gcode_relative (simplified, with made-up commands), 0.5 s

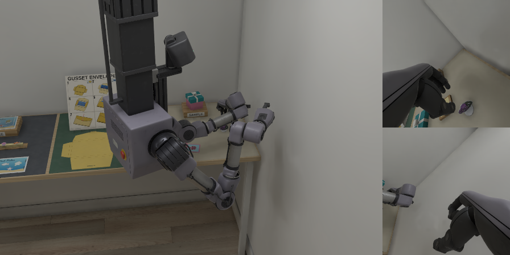R 527 -150 1134, 58 35 -73, 53 52 67, 63, tips 15 5 124, 22 42 64, 5 125 121, -11 38 58, -27 36 55. L 641 297 892, -10 21 -97, -35 -92 -16, 31, tips 15 -24 125, 23 -71 125, 5 -70 126, -11 -40 66, -27 -38 59. Base. Camera -586 -1413 2187, 43 72 -55, 86 -51 0

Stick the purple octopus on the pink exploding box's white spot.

T2 G91 G1 X-2.9 Y-2.1 Z-48.2 A-0.3 B-0.4 C-1.2 S13.0
T2 M100 (thumb) 0.1 -6.3 0.0
T2 M100 (index) -0.5 5.1 0.0
T2 M100 (middle) 0.0 8.4 0.1
